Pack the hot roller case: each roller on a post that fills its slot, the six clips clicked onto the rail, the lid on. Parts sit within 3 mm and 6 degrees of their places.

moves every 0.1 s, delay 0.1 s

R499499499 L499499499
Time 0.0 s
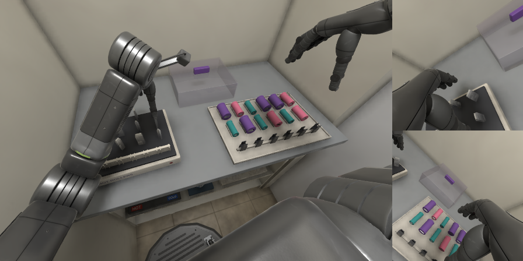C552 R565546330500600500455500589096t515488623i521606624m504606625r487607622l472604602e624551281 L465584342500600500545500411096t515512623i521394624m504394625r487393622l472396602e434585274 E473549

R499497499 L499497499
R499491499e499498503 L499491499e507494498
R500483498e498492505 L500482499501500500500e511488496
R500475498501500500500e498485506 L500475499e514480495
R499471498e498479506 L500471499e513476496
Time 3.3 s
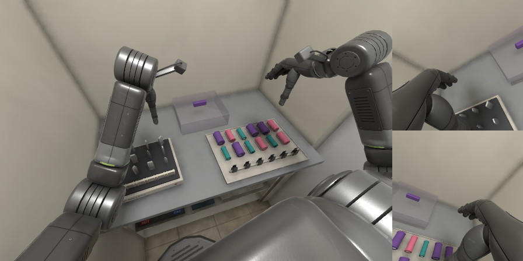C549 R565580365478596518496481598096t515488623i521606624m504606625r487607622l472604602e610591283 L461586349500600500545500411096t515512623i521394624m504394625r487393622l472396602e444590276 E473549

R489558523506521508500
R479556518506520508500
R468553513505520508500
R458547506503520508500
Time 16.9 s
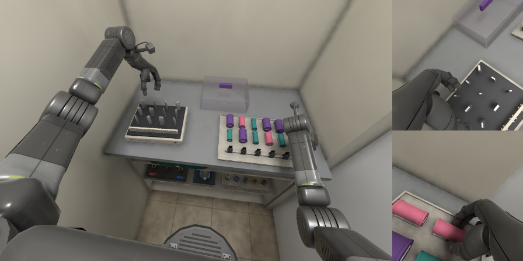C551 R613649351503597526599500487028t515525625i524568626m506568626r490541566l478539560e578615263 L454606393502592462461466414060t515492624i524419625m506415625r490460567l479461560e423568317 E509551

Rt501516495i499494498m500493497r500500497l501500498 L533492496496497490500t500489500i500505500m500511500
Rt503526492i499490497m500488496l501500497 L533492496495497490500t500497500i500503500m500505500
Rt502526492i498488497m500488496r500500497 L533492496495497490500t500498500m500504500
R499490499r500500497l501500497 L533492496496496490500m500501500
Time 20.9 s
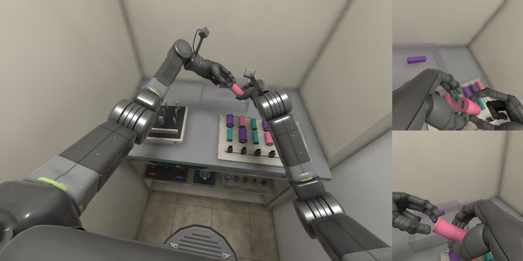C551 R543598375456572554565484574025t515528624i523568625m506568625r490543556l478542551e577610270 L534594383571545446457467416035t515478624i524428625m506427625r490460566l479461559e458576316 E509551

L502500496500500499500t500498500i500501500m500501500r501500500l499500500
Lt500504501i500498501m500499501r500500501l500500501
Lt500503501i501498501m500499501
Lt501491498i500504499m500505499r499500499l501500499
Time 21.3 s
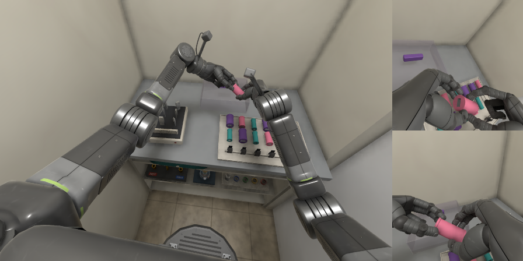C551 R543598375456572554565484574025t515528624i523568625m506568625r490543556l478542551e577610270 L535594382571545445457467416032t515476624i523429626m506429625r490460566l478461560e459577316 E509551

Lt502479495i499511498m500510497r500500497l501500497
Lt502474492i498513497m500512496
Lr500500497l501500497
Lt502477492i499511497m500512496r500500497
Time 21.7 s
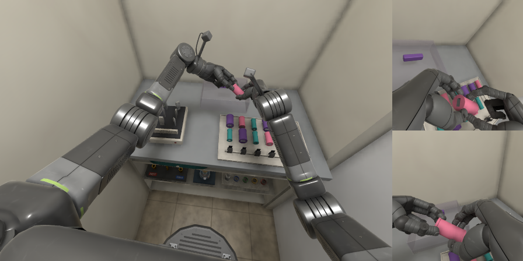C551 R543598375456572554565484574025t515528624i523569625m506568625r490543556l478542551e577610270 L535594382571544445457467416023t515471624i523433625m506433625r490460563l479461557e459577316 E509551

Rt500517495i500490498m500490497 Ll500500498
Rt500506499i500497499m500497499 Lr500500497l500500498
R500499498t500499500i500501500m500501500 Ll500500498
Rt500499500i499501500m500501500
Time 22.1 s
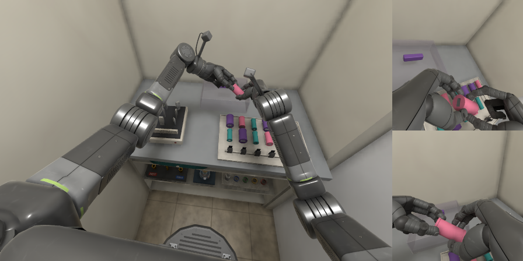C551 R543598375456572554565484574027t515527624i523570625m506569625r490543556l478542551e577610270 L535594382571544445457467416023t515471624i524433625m506433625r490460560l479461554e459577316 E509551

R501500497t500501500m500499500 L499498499t502477492r500499498l500499498
R504499495t500500499m500500499 L496496502
R508499492t500497500i500503500m500503500 L491493505
R512500489t500490500i500508500m500508500r500499502l500500502 L485489510r499499498l500499499
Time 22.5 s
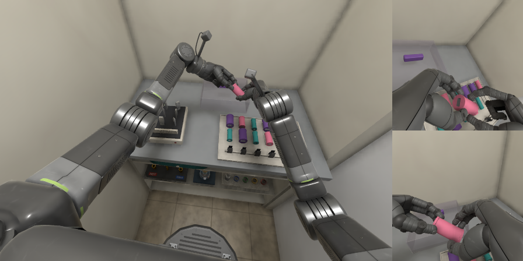C551 R544598373456572554565484574030t515526624i523571626m506571625r490543556l478542551e579611269 L534593383571544445457467416023t515471624i524433625m506433625r490459558l479460552e458576317 E509551

R515503486499501500500t500496500i501502500m500503500r500498506l501498505 L479488512500499501500
R520508486497506499500i501497500m500498500r500499504l500498503 L472493512502496507500
R524513487494512499500r501497504l501498505 L466500509504492513500r500498499l500499499
R525516488492515499500t500502500r500498504l501499504 L462505506505490517500e469511499
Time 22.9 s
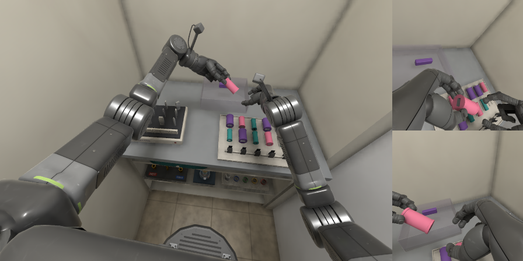C551 R552601369460574554570486570035t515521624i524572626m506572625r490541561l478540555e581613264 L524592388570551450463466414023t515471624i524433625m506433625r490458556l478459551e453573318 E509551

R526517488491517500500 L461505506505490518500
R526517488491517500500r500500502e499502498 L461506506505490518500
R527518489491517499500r500500502l500500501 L462506506506489518500
R527518489491516499500 L463506506506489518500
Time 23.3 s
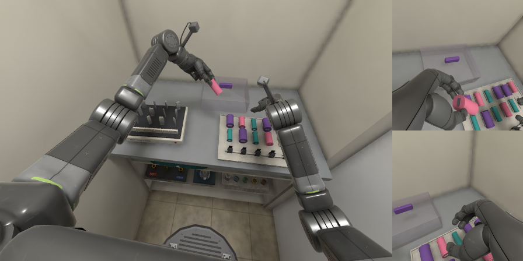C551 R562608365472580553583493555033t515523624i524571626m506571625r490540564l479539559e581614263 L510595391562569463484465408023t515471624i524433625m506433625r490457556l478458551e443576318 E509551

R527518489491517499500 L464505506506489518500
R527517488491517500500r500501501 L463506507505490518500
R527517488491517500500 L463507507505490518500
R527517489491517499500 L463507507505489518500
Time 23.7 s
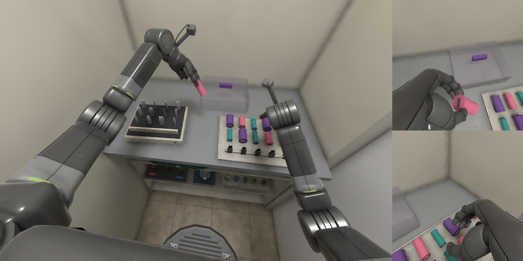C551 R573615361483586548593498536033t515523624i524571626m506571625r490540566l478539559e579614263 L496598394548584476504471405023t515471624i524433625m506433625r490457556l478458551e436576317 E509551

R527518489491517499500 L464507507505489518500
R527517489491517499500e501496505 L464507507505489518500
R528517489491517500500 L464507507506489518500
R528517489491516499500 L465507506506490518500
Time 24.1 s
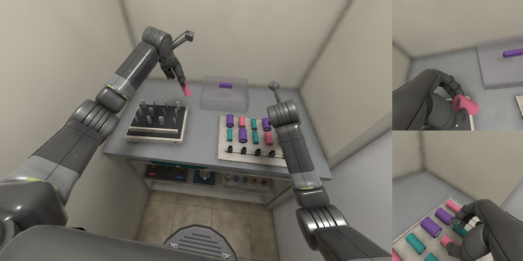C551 R584623357494591540599500515033t515523624i524571626m506571625r490540566l478539559e579614264 L481602398530595488524480405023t515471624i524433625m506433625r490457556l478458551e431575317 E509551

R527518489491516499500 L465507507505490519500
R527518489491516499500 L464507507505489518500
R526519490491516500500 L465509507505489518500
R520523492493513500500 L470518505504492513500e494502498
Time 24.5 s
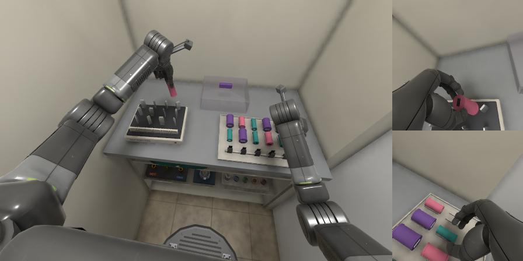C551 R593629353501595531600500497033t515523624i524571626m506571625r490540566l478539559e579613266 L469605401511599496538493408023t515471624i524433625m506433625r490457556l478458551e429575317 E509551

R512526495496508500500 L477524503503495509500e494505497
R505520497 L486520501
hold
L499500499
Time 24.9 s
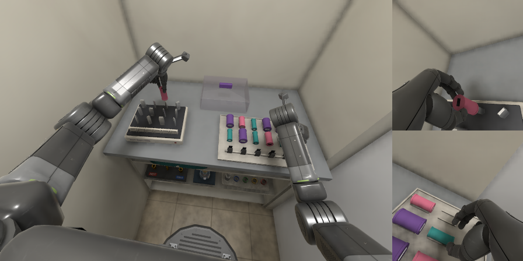C551 R598638351503597526599500487033t515523624i524571626m506571625r490540566l478539559e578613266 L461613403500600500544500410023t515471624i524433625m506433625r490457556l478458551e427577315 E509551

hold
hold
R501511503t500502500i500498500m500499500 L502503498501500502500
R502523506499501500500t500507499i499496499m500497499r500500499l501500499 L504507497502501503500
R502529505t500502500i500498500m500499500r499500500l501500500 L504509497502501503500
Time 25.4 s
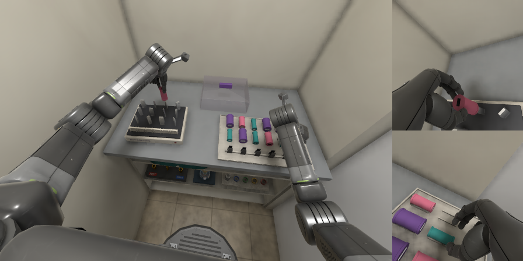C551 R598640352503597526599500487032t515524624i524570626m506571625r490540566l478539559e577613266 L461613403499600501544501410023t515471624i524433625m506433625r490457556l478458551e427577315 E509551

R501524502t500499500i500501500r500500501 L502508498
R500516499r500500501l500500501 L501508498
R500510499 L500508498
R500504499 L500505499t503477492i498511497
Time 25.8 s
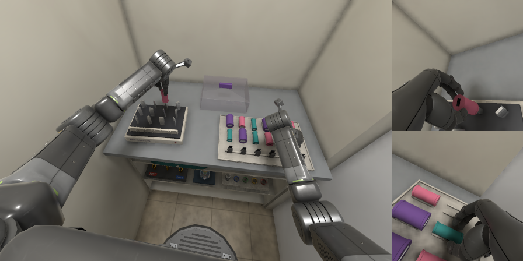C551 R598649353504597525599500486030t515524624i524570625m506570625r490540566l479539559e576614266 L461617402497600502543503410023t515471624i524433625m506433625r490457556l478458551e427579314 E509551

hold
hold
hold
Rt500502500i500497500m500498500 L500508499
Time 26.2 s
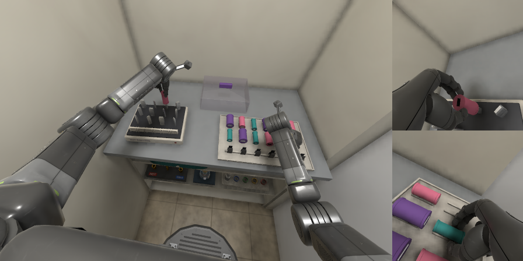C551 R598650353504597525599500486031t515524624i524570625m506570625r490540566l479539560e576614266 L461618402497600502543503410023t516471624i524433625m506433625r490457556l478458551e427579314 E509551

Rt500504500i500495500m500495500 L500517499
Ri500495500 L500525498
Rt500504500i500495500m501495500 L500524498
Rt500503500i500495500m501495500 L499519498
